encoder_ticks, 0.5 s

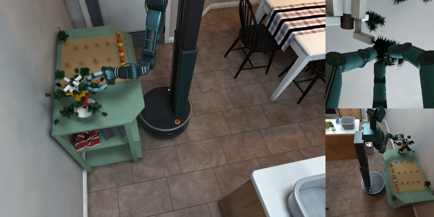R joints -62 27 102 -74 -96 -25, 511 364 1169, 96 28 -6, -24 90 35, 18, tips 0 -14 152, 19 11 152, -13 7 152. Torso joints 720. Base. Camera 288 1121 2048, -12 -52 -85, -98 20 2
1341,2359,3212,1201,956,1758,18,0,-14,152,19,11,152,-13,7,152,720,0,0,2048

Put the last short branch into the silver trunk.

1344,2352,3203,1204,961,1773,3,0,-9,149,6,5,146,-3,3,147,720,0,0,2048
